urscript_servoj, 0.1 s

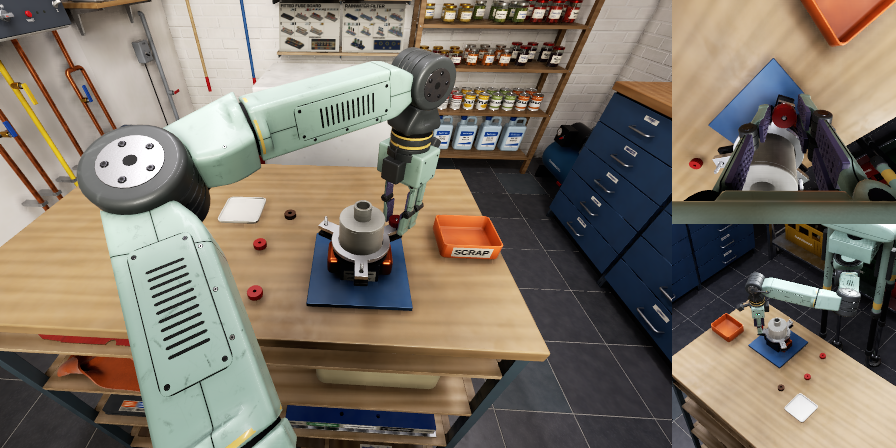R joints -26 113 79 98 66 96 -19, 654 -224 108, 0 0 -100, -84 -54 0, 32. Torso joints 594. Base. Camera 239 -17 473, 75 -16 -65, -21 -98 0
servoj([-0.4562, 1.9698, 1.3825, 1.7190, 1.1458, 1.6832, -0.3261])
rq_move(188)
set_torso([0.594])
set_base([0.000, 0.000, 0.0000])

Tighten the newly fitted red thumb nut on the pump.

servoj([-0.4579, 1.9689, 1.3849, 1.7218, 1.1472, 1.6806, -0.8501])
set_torso([0.596])
